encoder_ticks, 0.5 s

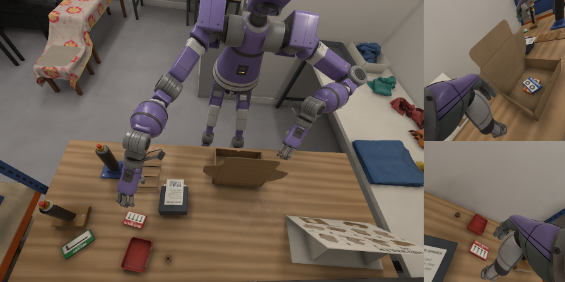R joints 73 28 -18 47 26 -63 8, 677 -391 187, 1 0 -100, 97 -25 1, 74, tips 15 2 124, 21 91 125, 4 92 125, -12 92 122. L joints 63 70 -60 128 51 -58 36, 422 202 201, 0 0 -100, -91 42 0, 64, tips 15 -7 124, 21 -86 125, 4 -87 126, -12 -87 122. Torso joints 496. Base. Camera 891 -188 937, -53 7 -84, -5 99 12
2878,2361,1847,2577,2339,1334,2137,74,15,2,124,21,91,125,4,92,125,-12,92,122,2767,2843,1365,3504,2631,1391,2455,64,15,-7,124,21,-86,125,4,-87,126,-12,-87,122,496,0,0,2048

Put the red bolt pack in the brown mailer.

2874,2362,1847,2589,2337,1328,2142,74,15,2,124,21,92,125,4,92,125,-12,92,122,2765,2848,1366,3505,2632,1395,2454,64,15,-7,124,21,-86,125,4,-87,126,-13,-87,122,496,31,-69,2080
